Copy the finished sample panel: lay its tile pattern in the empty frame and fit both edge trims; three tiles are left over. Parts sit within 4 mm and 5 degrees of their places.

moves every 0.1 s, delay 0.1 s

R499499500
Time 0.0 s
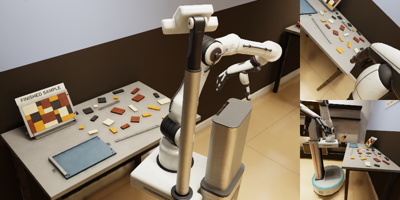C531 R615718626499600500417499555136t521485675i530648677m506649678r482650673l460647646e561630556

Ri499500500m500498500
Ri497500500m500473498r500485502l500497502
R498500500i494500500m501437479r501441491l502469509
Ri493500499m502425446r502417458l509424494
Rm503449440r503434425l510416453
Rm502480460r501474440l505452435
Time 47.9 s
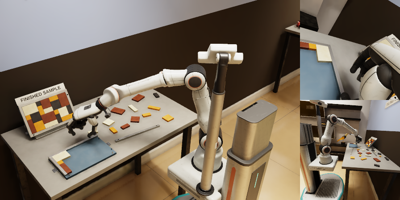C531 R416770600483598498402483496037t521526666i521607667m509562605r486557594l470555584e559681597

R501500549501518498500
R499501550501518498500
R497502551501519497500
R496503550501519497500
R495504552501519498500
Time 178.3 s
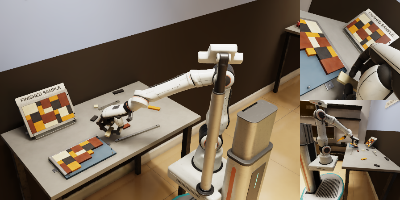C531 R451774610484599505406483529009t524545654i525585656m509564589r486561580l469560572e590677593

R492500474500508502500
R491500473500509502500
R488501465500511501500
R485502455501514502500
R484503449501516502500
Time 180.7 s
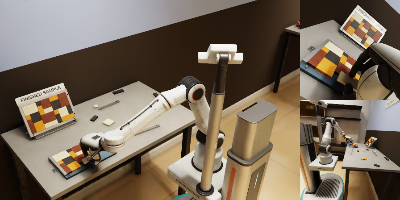C531 R432778561484597519436475573009t524545654i525585656m509564589r486561580l469560572e552685575

R496511503
R499508501
R499506500
R497503500
R496501500
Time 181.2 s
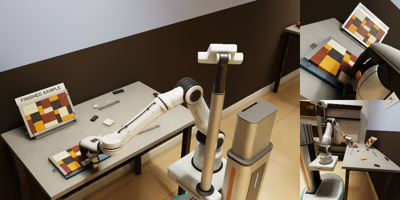C531 R430783561484597519436475573009t524545654i525585656m509564589r486561580l469560572e549687574

R496500500t501508497i501493497r500501499
R497499500t500503499i500498499r500500499
R498498500t500499500i500501500r500499500
R499498501t500498500
R500498501t500497500i500502500
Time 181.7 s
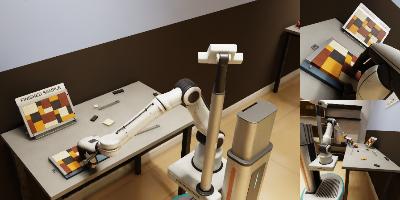C531 R428784561484597519436475573009t524544655i525586656m509564589r486560579l469560572e548688574

R501498501t500497500i499505500m500498506r500498503l501498505
Rt500499500m500497510r500498509l500498504
Rm500498511r500500507l501497508
Ri500501500m500500508r500499504l500499505
R500498500m500500503r500500503l500501504
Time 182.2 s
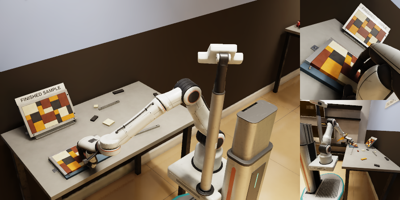C531 R428783562484597519436475573013t524541654i524591656m509561599r486558587l469557578e548687574

R501492500m500500503r500500503l501500502
R502485501t500498500i500502500m500500503r500500503l501500502
R501478513499498499500r500500503
R499476527499496498500t500498500l500499502
R498482541498495498500r500500502
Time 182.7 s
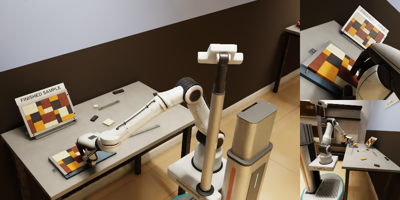C531 R428777563484597518435476572015t524540654i525593657m509561605r486558592l469557583e550686576

R497490548498494498500
R497494552498494498500l501500501
R497495552498494499500
R497495553498494499500
R497496552499494498500
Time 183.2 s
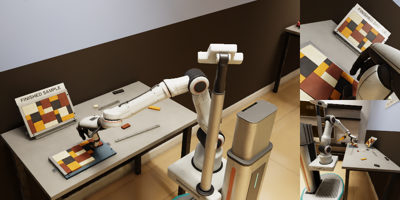C531 R427772589486598513426482565017t524539654i525593657m509562605r486558594l470556585e559681587

R496498552499494498500
R496499553499494499500
R497500553499494499500
R497503552499494498500
R496506551499494498500
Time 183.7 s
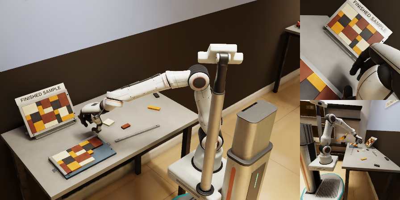C531 R425771617489599508418487556017t524539654i525593657m509562605r486558594l470556585e562680595

R496509552499494498500
R497511551499494499500
R497513550499494499500
R497514548499494498500
R497515545499495498500
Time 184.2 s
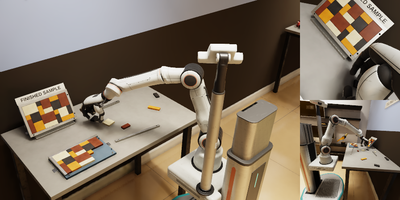C531 R424777645493600504411492545017t524539654i525593657m509562605r486558594l470556585e555683603

R498512536500496499500
R499509526500497500500
R500504513
R501501504
hold
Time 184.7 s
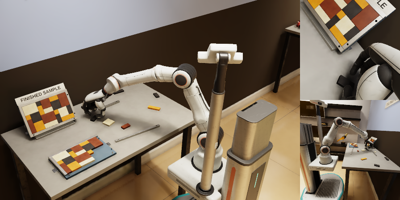C531 R423783662496600502408496539017t524539654i525593657m509562605r486558594l470556585e548687612

hold
hold
hold
R501498499
hold
R502498499
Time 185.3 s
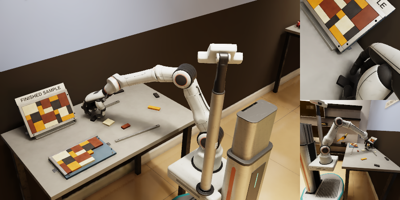C531 R423783662495600502408495539017t524539654i525593657m509562605r486558594l470556585e548687611

hold
hold
hold
R500503499
R499507498
R500509498
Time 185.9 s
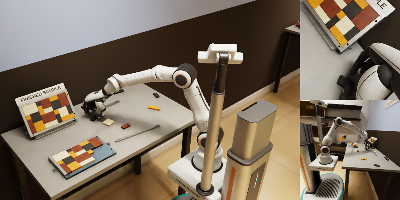C531 R423784662495600502408495539017t524539654i525593657m509562605r486558594l470556585e548687611

R501508500t500503500i500497500
R502505500t500505500i500495500
R502503500i500495500
Rt500503500i500495500
Ri500495500
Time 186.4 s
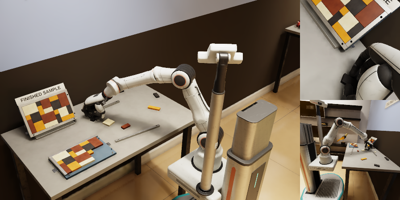C531 R423788662495600502408495539011t524543654i525589657m509561605r486558594l470556585e547688612

Rt500498500i500499499
Rt501502499i501496498m500500498r500500498l500500498
Rt501506497i501493496m500499495r500500496l500500496
Rt501509496i502491496r500500496l501500496
Rm500500495r499500496l501501496
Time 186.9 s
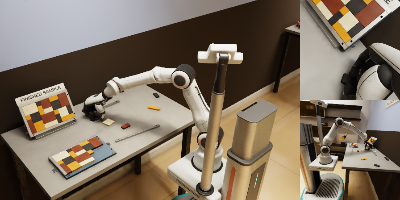C531 R423788662495600502408495539008t524544654i525586656m509561603r486558592l470556583e547688612

Rt501510497i502491497m500500495r499500496l501501496
Rm500500496r500501496
Rt501510497i501490496m500500496r500501496l500501497
Rm500500496r500501496l500501497
Rm500500496r500501496l500501497
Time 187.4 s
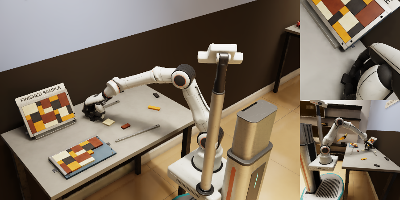C531 R423788662495600502408495539007t524544654i525585656m509561595r486558584l470558576e547688612

R501498500m500501497r500501497l500501497
R501494500
R502488499m500502498r499502498l500501498
R504477493500497501500
R505469483500494501500
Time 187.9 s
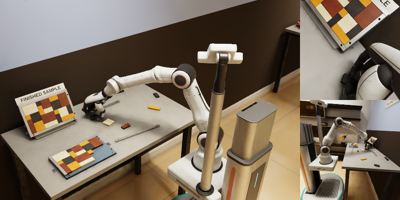C531 R423785661495600502408495538008t524544654i525585656m509563590r486560580l469559572e547687611

R509473468501489502500
R512483455501483502500
R514490451500481503500
R514492450499481503500
R514494449498481503500
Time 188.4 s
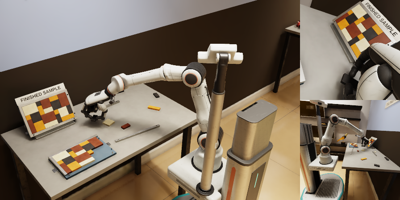C531 R427774640490599503401490512008t524544654i525585656m509563590r486560580l469559572e558682605

R513495450498482502500
R513497450498482502500
R514499450498481503500
R514501451497481503500
R514502450497480502500
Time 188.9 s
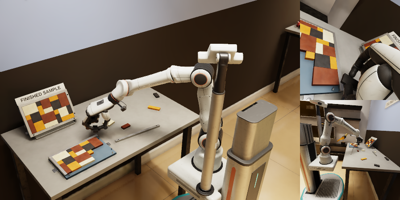C531 R433773612484599498404484477008t524544654i525585656m509563590r486560580l469559572e567679599

R513504451497481502500
R513505450497481502500
R513506451497481502500
R513506452496482502500
R510505462496486502500
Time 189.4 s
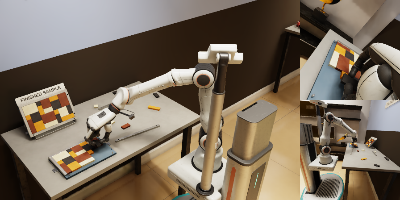C531 R438775584482598490419479446008t524544654i525585656m509563590r486560580l469559572e569678597

R508504473497489501500
R504502486498494500500
hold
R501500500
hold
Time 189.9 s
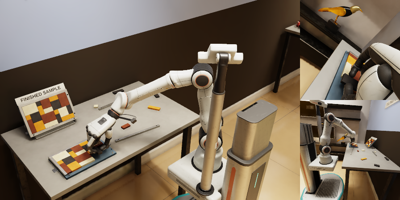C531 R440777574482597485427476436008t524544654i525585656m509563590r486560580l469559572e567679596

R501500500499500500500
R501499500
R499502499
R496507497
R495510496
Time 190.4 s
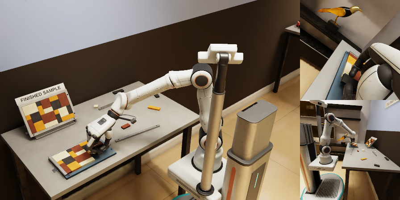C531 R439778573482597484427476436008t524544654i525585656m509563590r486560580l469559572e566679596

R498510498
R499508500
R498505501
R497502501
R497500501
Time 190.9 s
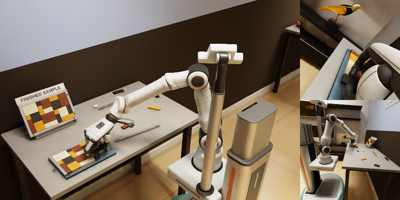C531 R437783572482597484427476436008t524544654i525585656m509563590r486560580l469559572e562680597

R497499501t501505498i501495498
R497499501t500501500i500499500
R498498501t500499500i500501500
R500497500t500498500i500502500
Rt500498500i500502500
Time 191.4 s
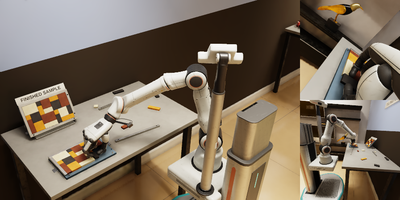C531 R436783573482597484427476436010t525543655i525586657m509563590r486560580l469559572e560680597

R501498500t500497500i500504500m500500502r500499501l500499501
Rt500499500m500499508r500500505l501498505
Rm500499508r500498505l501498504
Rt500501500i499501500m500500509r500498509l501498507
R501495501m500500508r500498507
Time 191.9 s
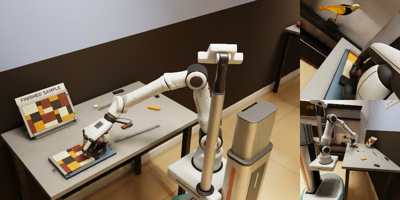C531 R436782573482597484427476436014t524541655i525591657m509562598r486559585l469557576e560680597

R502489501r500499506l500500504
R503481508500499500500t499495500i499505500r500500503l500500502
R503476520501498499500t499490501i499510501m499500501r500500503l501500502
R503477534502497498500t495486510i497515510l501500502
R504486544502496497500t495490510m500500501l501500502
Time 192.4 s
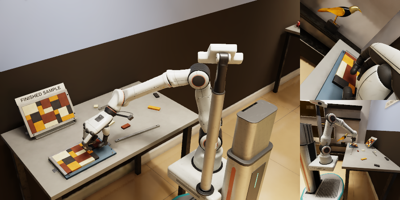C531 R437774579482597485428477435025t524534656i523599658m509562605r486557593l469556583e563680597

R505493550503495496500l500499502
R504496552503495496500
R504497552503496497500t500500501
R505498552503495497500
R505500552503495496500t502499500l501500500
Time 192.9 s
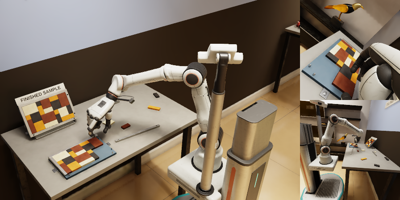C531 R439770603488598488432482428037t519527665i521608667m509562605r486557594l469555585e559681604

R505503552504495496500t502499500
R505505551504495497500
R505508551503495497500
R505511549503496497500
R504513548504496497500
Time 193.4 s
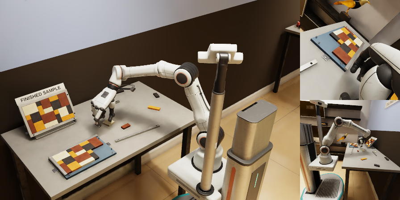C531 R443773634494599492440490421038t521526666i521608667m509562605r486557594l470555585e550687615

R504512542503496498500
R504510532502497498500
R503506520502498499500
R502501507
R501499501
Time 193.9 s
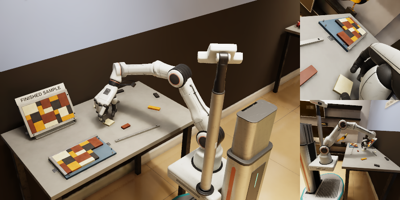C531 R446779651497600495444494417038t521526666i521608667m509562605r486557594l470555585e544693625

hold
hold
R503504499
R505510497
R504512498501501500500
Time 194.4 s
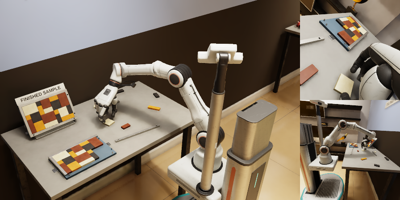C531 R446780651497600496444495417038t521526666i521608667m509562605r486557594l470555585e544693625

R502510499t501503496i501496495
R501509500500500500500t502505491i502494491
R501509500t502505491i502495491
R501508500t501504494i501496495
R502506500t501503497i501496498
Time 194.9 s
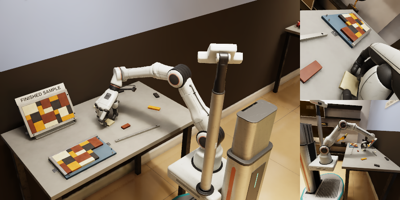C531 R446786651498600496443495418029t523531656i523601657m509562605r486557594l470555585e543694625

R502503500t499498503i500499500
Rt499501503i500496499m500500499r500500499l500500499
Rm500500496r500500496l500501497
Rt501504499m500500495
Rm500500496r500501496l500501497
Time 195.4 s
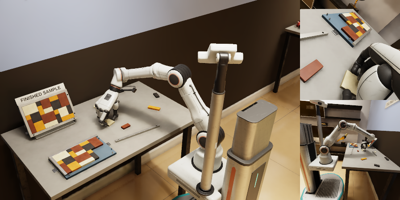C531 R447787651497600496443496418028t522531657i524599656m509562603r486557591l470556582e543694625

Rm500500497r500501497
Rl501500498
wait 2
R501499500t500502500i500498500
R501497500t499500500i500499500l500500501
R501496500t500499501i500501500
R501494500t497499504i500502501
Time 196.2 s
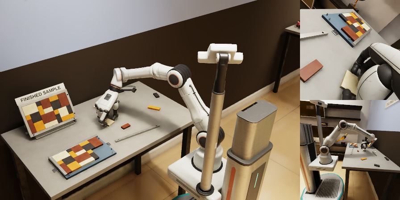C531 R446787651497600496443495418028t523531657i524599656m509562599r486558588l470557580e543694625

R502494500t501498505i499503503
R502494500t497497507i498505508m500500501r500500501
R501495500t499497505i498505510m500500504r500500503l500500502
R501495500t498499502m500500505
Rt499500500m500500504r500500503l500500502
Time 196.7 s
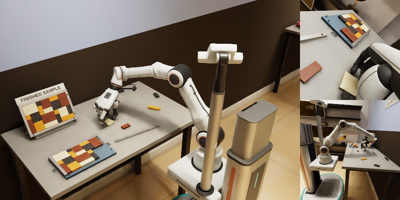C531 R447785651497600496443496418035t520527665i521606665m509562600r486558589l469556581e544693625

R501498499r500500503l501500502
Rt501498501m500500502r500499502l501499502
Ri500501500
hold
R501500500t502502495i501498495
R501504500t502505490i502495491
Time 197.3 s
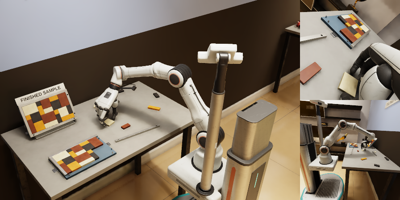C531 R446784651498600496443496418037t521526666i521607667m509562606r486557593l470555584e544693624

R501509500t502505491i502495491
R502510500t501504494i501496495
R502507500t501502499i501496498
R501503500t499500503i500499500
Rt500504503i501495499m500500497r500501497l500500498
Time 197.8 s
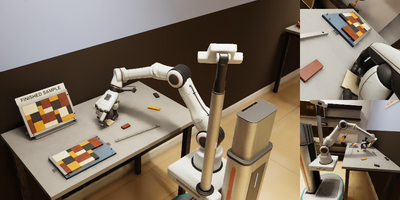C531 R447788651497600496443495418028t523532655i523601657m509562606r486557593l470555584e543694625

Rt500509501i501491498m500499495r500500496l501500496
Rt500510499i501490497r500500496l501501496
Rt500510497i501489496m500500495r500500496l501501496
Rt501511494i502489496m500500495r500500496l501501496
Rm500500496r500501496
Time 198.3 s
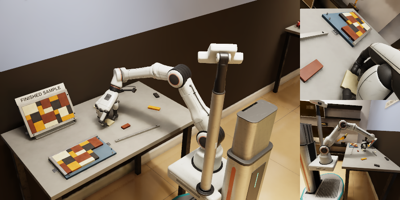C531 R447788651497600497443496418026t523533657i523600657m509561600r486557588l470556580e543694625

Rm500500496r499501496l500501497
Rt501511497m500500496r499501496l500501497
Rm500500496r499501496l500501497
R502500500m500501496l500501497
R502496500
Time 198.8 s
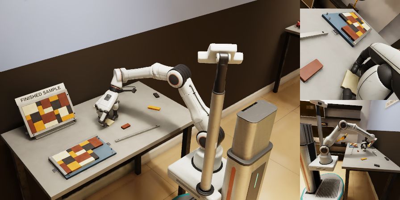C531 R446788651497600496443495418026t523532655i524599656m509562592r486558582l470558574e543694625

R502490499m500502498r500502499l500501499
R501478494
R501469487500501501500
R501471471499503501500r500502499
R502479457497505501500
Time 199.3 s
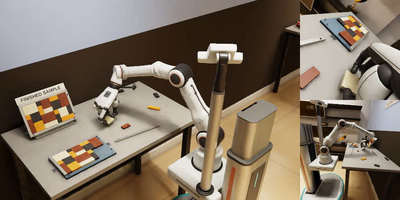C531 R446780648497600496443495418027t523533655i524599656m509564589r486560580l469559572e545691622

R501487450497506502500
R501491449497506503500
R502494447497506503500
R502497448497505502500
R502501447497505503500
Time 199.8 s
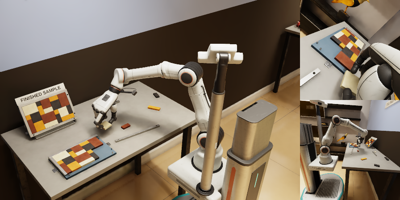C531 R445773621493599492434490425027t523533655i524599656m509564589r486561579l469559572e556683609

R501504448497506503500
R502505448497506503500
R502506451497505504500
R502506461497504503500
R501505472498503502500
